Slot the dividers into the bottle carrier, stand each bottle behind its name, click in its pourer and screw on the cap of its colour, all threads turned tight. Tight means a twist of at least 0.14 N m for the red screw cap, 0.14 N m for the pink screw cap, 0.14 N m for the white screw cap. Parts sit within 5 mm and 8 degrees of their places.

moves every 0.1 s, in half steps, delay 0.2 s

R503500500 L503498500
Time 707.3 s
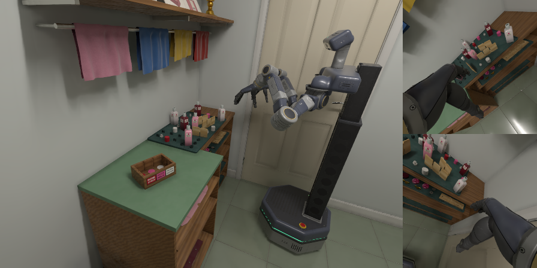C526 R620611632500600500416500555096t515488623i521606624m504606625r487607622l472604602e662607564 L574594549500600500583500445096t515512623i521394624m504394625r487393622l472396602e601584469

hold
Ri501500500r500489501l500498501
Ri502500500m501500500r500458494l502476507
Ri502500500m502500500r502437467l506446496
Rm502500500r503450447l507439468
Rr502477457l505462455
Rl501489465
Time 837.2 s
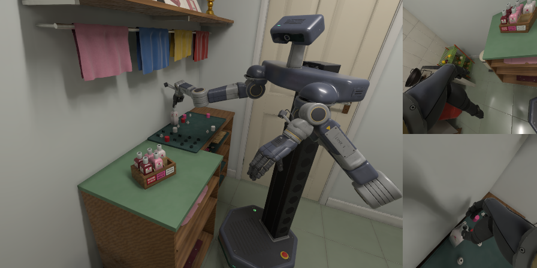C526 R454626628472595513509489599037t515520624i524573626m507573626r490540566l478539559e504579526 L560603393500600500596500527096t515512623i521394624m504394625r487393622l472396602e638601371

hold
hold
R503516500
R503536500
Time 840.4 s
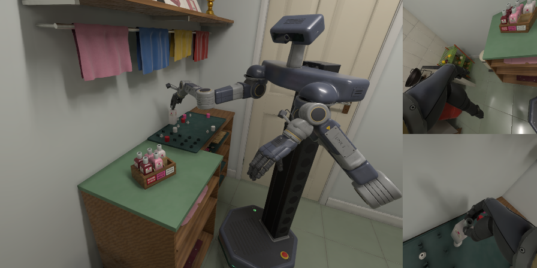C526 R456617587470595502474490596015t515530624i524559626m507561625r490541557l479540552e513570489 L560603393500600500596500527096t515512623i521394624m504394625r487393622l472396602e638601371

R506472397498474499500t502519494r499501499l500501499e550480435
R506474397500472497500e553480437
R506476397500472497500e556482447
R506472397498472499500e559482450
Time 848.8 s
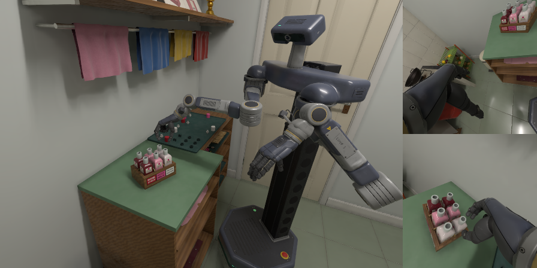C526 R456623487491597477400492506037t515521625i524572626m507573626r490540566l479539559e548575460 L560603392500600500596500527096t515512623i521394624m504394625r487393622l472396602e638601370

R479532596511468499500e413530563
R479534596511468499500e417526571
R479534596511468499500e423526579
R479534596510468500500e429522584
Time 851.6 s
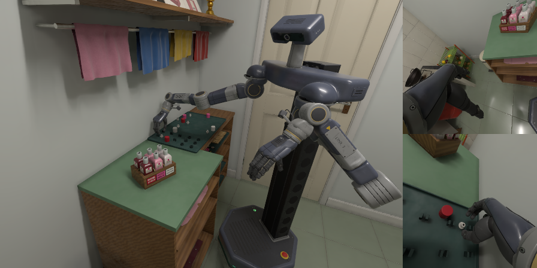C526 R438654567500600500436500423035t515522625i524571626m507572626r490541566l479539559e507588540 L560603393500600500596500527096t515512623i521394624m504394625r487393622l472396602e638601371

R502528501t500502500i500498500m500499500r500499500l501500500
R502526501t501506499i499496500m500496500r500500499l500500499
R503516500t500498501i500500501m500499501r500500501l500500501
Rt500504499i500498499m500498499r500501500
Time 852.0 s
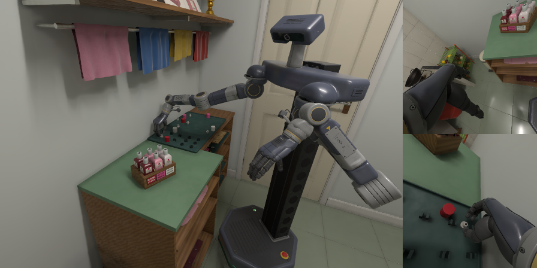C526 R438659567500600500436500423024t515528624i524567625m506568625r490540565l479539559e508590543 L560603393500600500596500527096t515512623i521394624m504394625r487393622l472396602e638601371

Rt499497501i501501500m500501500r500500501
hold
Rt500501501i500497501m500497501
Rt500504500i500496500
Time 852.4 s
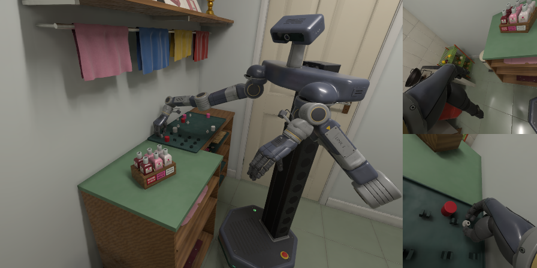C526 R438660567500600500436500423022t515529624i524566625m506566625r490540566l478539559e508590543 L560603393500600500596500527096t515512623i521394624m504394625r487393622l472396602e638601371

Rt500505500i500495500m500495500
Rt500505500i500494500m500495500
Rt500504500i500495500m500495500
Rt500504500i500494500m500495500
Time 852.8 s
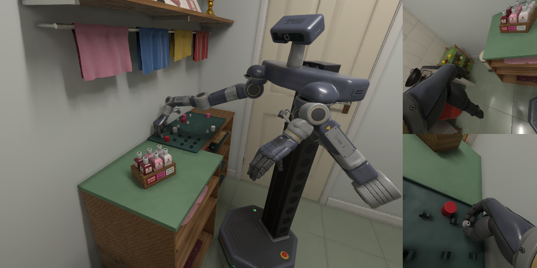C526 R438660567500600500436500423015t515532624i524562625m506562625r490540566l478539559e508590543 L560603393500600500596500527096t515512623i521394624m504394625r487393622l472396602e638601371

Rt500505500i500494500m500495500
Rt499500500i500494500m500499500
Rt500504499i499498499m500498499
Rt501510497i499497498m500495497r500500498l500500499
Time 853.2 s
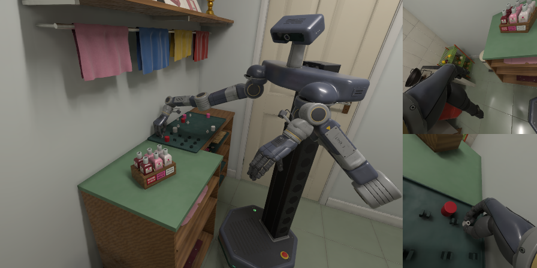C526 R438660567500600500436500423007t515535625i524555626m506558626r490540566l478539559e508590543 L560603393500600500596500527096t515512623i521394624m504394625r487393622l472396602e638601371

Rt502513496i499497498m500494497r500500497l501500497
Rt502511496i499496498
R501496498m499493497r500500497l501501497
R503478493r500500497
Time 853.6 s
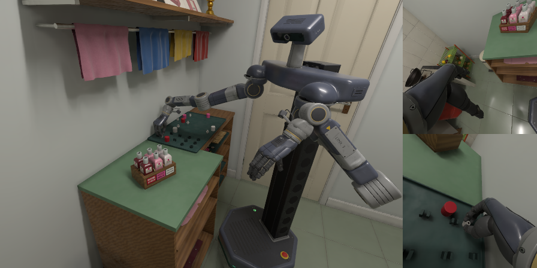C526 R438660567500600500436500423005t515537624i524555625m507559626r490540564l479539557e508590543 L560603393500600500596500527096t515512623i521394624m504394625r487393622l472396602e638601371

R504458483l500500498
R507442457r500500497l500500498
R510434434
R513436418498500499500m500492496r500501497l500501498e495484401
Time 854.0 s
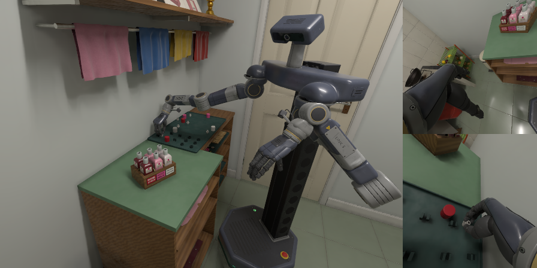C526 R438655564500600500436500423005t515537624i524555625m506559626r490540561l479540555e506589534 L560602393500600500596500527096t515512623i521394624m504394625r487393622l472396602e638601371

R515444412498500499500t501511497i498494498l500501498e503486404
R517452409t502512496m500491495r500501498e511488406
R516456407499500502500t502513496i498493498m499490495l500501499e518490411
R517460406r499501499l500501499e522488415
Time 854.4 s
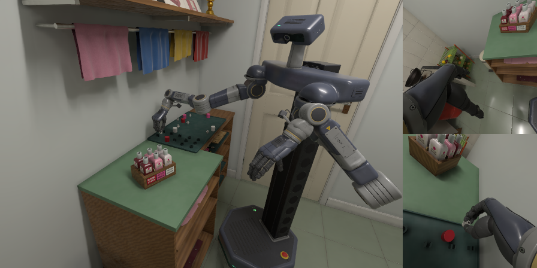C526 R441642546500600500436500423005t515537624i524555625m506559626r490541558l478541552e507586512 L560603392500600500596500527096t515512623i521394624m504394625r487393622l472396602e638601371

R517460406497500500500m499494497
R515460404r500501499
R514460406t501511496i499494497m500496498r500501499
R516460407499498502500t501509497i499495498m500497499e536482434
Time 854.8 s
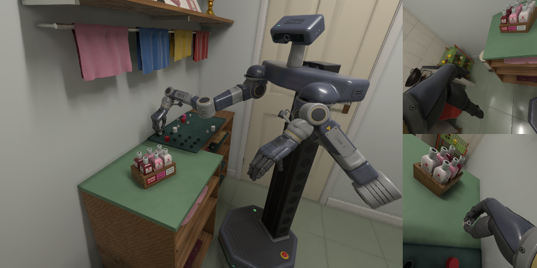C526 R444633525498600499436498423003t515537624i523555626m506556624r490542557l478542551e514584493 L560603392500600500596500527096t515512623i521394624m504394625r487393622l472396602e638601371

R517462406r500501499e537480438
R515464404497500500500e542482441
R515468404497500500500e546488447
R515476404e547492451
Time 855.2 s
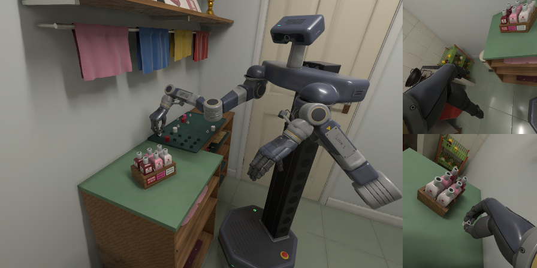C526 R448624503498600498437497423004t515537624i524555625m506556625r490543556l478542551e523580479 L560603392500600500596500527096t515512623i521394624m504394625r487393622l472396602e638601370

R514486409e544496458
R511504432e537504470
R507522462e523510485
R504520485
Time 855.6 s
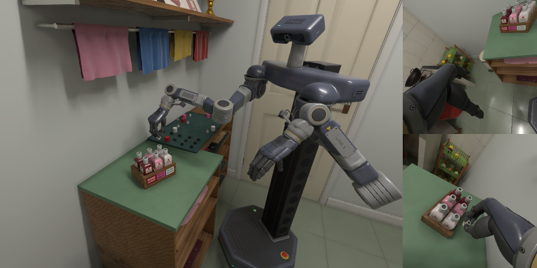C526 R451620482498600497437496423004t515537624i524555625m506556625r490543556l478542551e532580470 L560603392500600500596500527096t515512623i521394624m504394625r487393622l472396602e638601371

hold
hold
hold
hold
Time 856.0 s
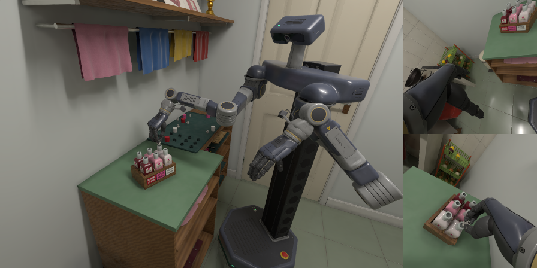C526 R451623479498600497437496423004t515537624i524555625m506556625r490543556l478542551e533581469 L560603392500600500596500527096t515512623i521394624m504394625r487393622l472396602e638601370

Rt500509497
hold
R499498504
hold
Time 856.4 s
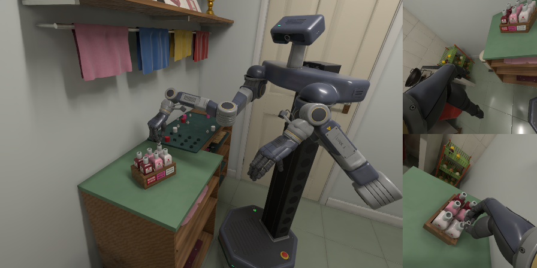C526 R451623479498600497437496423004t515537624i524555625m506556625r490543556l478542551e533581469 L560603392500600500596500527096t515512623i521394624m504394625r487393622l472396602e638601370

hold
hold
R506502502501500506500
R509506502501500508500
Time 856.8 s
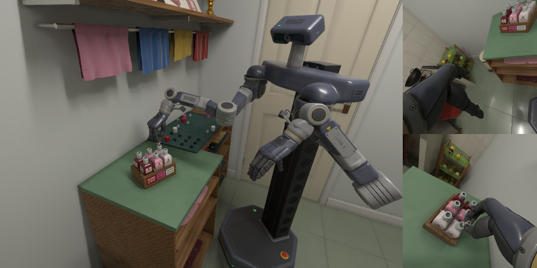C526 R451623479498600497437496423004t515537624i524555625m506557625r490543556l478542551e533580470 L560603392500600500596500527096t515512623i521394624m504394625r487393622l472396602e638601370

R506510502
R503512503
R502516501
R502520501
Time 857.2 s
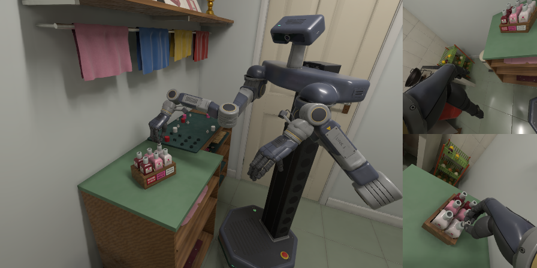C526 R452625479494600497437494423004t515537624i524555625m506557625r490543556l478542551e535583469 L560603392500600500596500527096t515512623i521394624m504394625r487393622l472396602e638601370

R502524504t500510497i499493497m500496498
R502530504t501511496m500495498
R502536504t501513496i498493497
R502542504t502514496m500494498
